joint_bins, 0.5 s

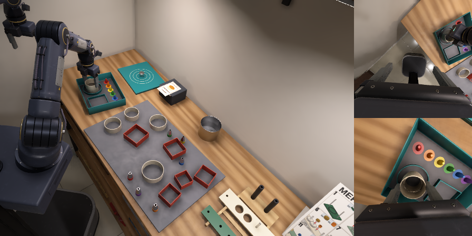R joints -21 58 -26 75 2 52 24, 576 -153 915, 0 -1 -100, -34 -94 1, 66. L joints -29 30 0 79 -18 81 33, 472 58 1154, 0 0 -100, 0 -100 0, 110. Torso joints 574. Base. Camera -399 -638 1791, 68 -1 -73, 11 -99 12

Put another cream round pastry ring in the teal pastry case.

132 135 130 129 129 119 127 144 128 128 128 128 128 128 128 255 128 128 128 128
